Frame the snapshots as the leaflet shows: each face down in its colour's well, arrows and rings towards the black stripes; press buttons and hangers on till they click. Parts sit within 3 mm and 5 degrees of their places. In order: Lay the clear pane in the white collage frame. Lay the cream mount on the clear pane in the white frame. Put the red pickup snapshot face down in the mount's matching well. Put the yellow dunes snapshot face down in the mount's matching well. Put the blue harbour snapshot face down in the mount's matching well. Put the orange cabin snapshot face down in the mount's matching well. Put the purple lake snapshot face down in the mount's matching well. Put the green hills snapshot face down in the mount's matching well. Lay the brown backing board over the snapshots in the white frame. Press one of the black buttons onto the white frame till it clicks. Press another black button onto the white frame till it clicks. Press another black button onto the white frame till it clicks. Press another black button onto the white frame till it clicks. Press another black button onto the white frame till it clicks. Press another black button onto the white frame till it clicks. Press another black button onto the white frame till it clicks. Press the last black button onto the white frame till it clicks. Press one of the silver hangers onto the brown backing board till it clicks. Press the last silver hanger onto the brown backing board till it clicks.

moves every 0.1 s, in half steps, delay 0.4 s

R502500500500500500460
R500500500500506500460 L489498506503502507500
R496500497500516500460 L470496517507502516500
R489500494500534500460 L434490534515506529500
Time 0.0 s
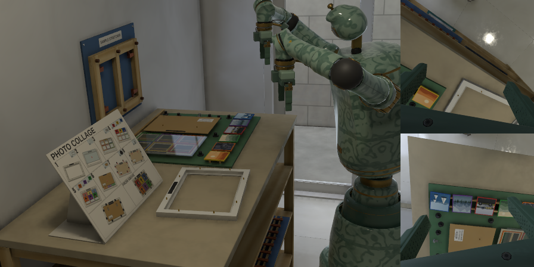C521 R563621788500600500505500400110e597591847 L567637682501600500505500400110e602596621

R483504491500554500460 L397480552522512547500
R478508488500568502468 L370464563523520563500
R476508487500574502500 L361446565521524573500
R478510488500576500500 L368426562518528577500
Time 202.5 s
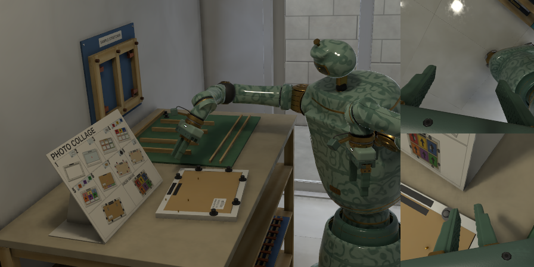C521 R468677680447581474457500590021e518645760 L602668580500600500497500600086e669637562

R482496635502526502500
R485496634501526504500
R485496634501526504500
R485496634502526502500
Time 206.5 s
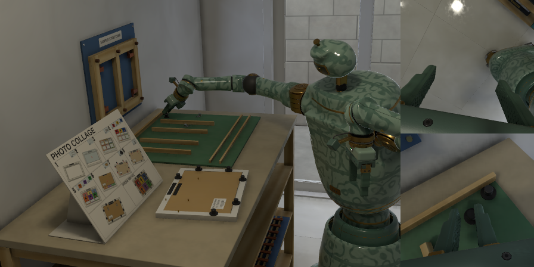C521 R448689843444571543560499580021e551651810 L602668580500600500497500600086e669637562

hold
R502500500500500500479
hold
hold
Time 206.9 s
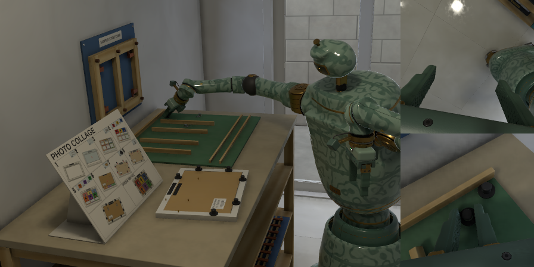C521 R448693844444571543561500579021e550651810 L602668580500600500497500600086e669637562

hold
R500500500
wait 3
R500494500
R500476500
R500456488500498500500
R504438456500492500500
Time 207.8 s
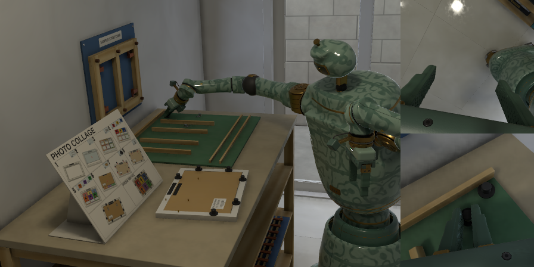C521 R448693844444571543561499579013e551651810 L602668580500600500497500600086e669637562

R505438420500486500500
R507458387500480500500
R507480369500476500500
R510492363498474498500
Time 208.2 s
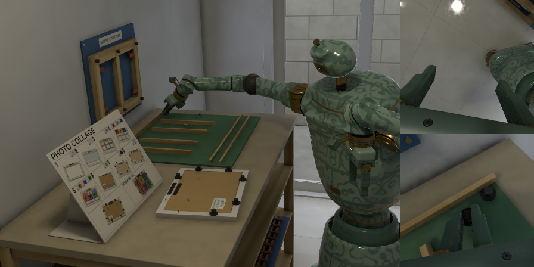C521 R448686842443571543560500580013e551651810 L602668580500600500497500600086e669637562

R510494359498474498500
R509494357498472500500
R509496357498472500500
R511498358498474500500
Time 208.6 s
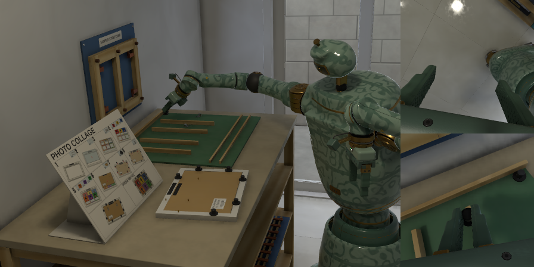C521 R450678818438570534547499588013e555649812 L602668580500600500497500600086e669637562

R511498358498474500500
R511498358500474500500
R511498358500474498500e453500467
R510498359498474498500
